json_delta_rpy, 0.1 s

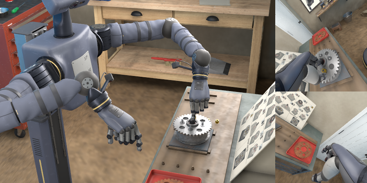R 459 -323 1102, 0 0 -100, 100 0 0, 56, tips 15 -1 125, 15 95 126, 6 44 74, -10 40 65, -22 39 59. L 542 119 974, 0 0 -100, -24 97 0, 8, tips 15 -30 124, 16 -63 125, 6 -43 70, -10 -40 62, -22 -39 55. Base. Camera 939 -1207 1826, -38 79 -48, 91 42 -4

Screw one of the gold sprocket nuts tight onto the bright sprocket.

{"right": {"grip": 0.59}, "left": {"rotation": {"roll": 0.0, "pitch": 0.0, "yaw": 0.6}, "grip": 0.09, "index": {"index_x": -0.8, "index_y": -1.0, "index_z": 0.7}}}
